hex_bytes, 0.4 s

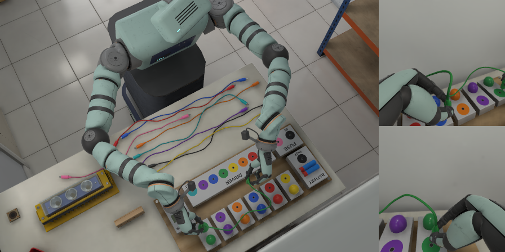R 21 1255 185, 62 78 0, 0 0 -100, 2, tips 12 30 104, 13 50 105, 5 38 55. L 175 1192 320, -54 78 -32, -50 0 86, 2, tips 12 -30 104, 14 -50 105, 6 -38 55. Base. Camera 2180, -1 92 39, 100 1 0

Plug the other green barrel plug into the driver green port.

7D87F4881800800800FFF80F8078028008008008008008007FB7F87F9800800800FFF800800800800800800800800800800800800
